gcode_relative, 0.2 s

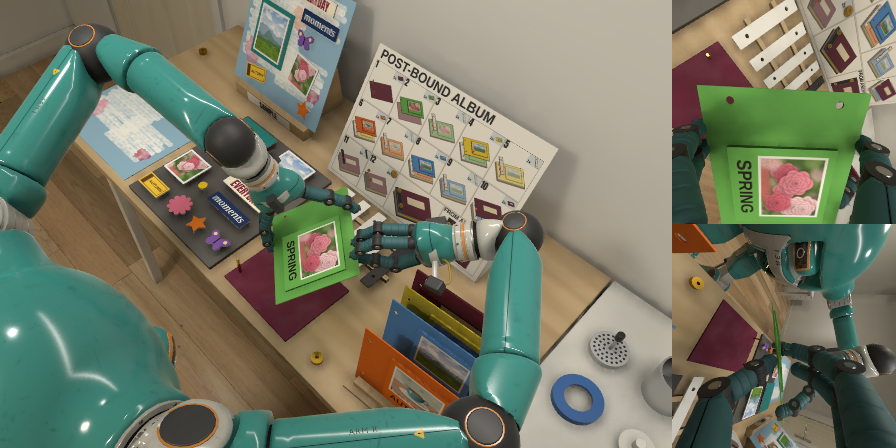R 467 -165 218, -53 77 -36, -28 24 93, 14, tips 0 -16 145, 12 15 146, -12 15 146. L 479 -41 170, 35 -34 -88, 65 -59 48, 126, tips 0 83 141, 12 -84 140, -12 -84 140. Base. Camera 47 -483 963, 46 41 -79, 67 -74 1

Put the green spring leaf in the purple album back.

T1 G91 G1 X11.9 Y-6.7 Z3.8 A-3.7 B-0.9 C-1.9 S29.3
T1 M100 (thumb) 0.0 -5.4 0.0
T1 M100 (index) 0.0 5.4 0.0
T1 M100 (middle) 0.0 6.4 0.0
T2 G91 G1 X-4.9 Y5.4 Z-10.0 A1.3 B3.1 C4.0 S126.1
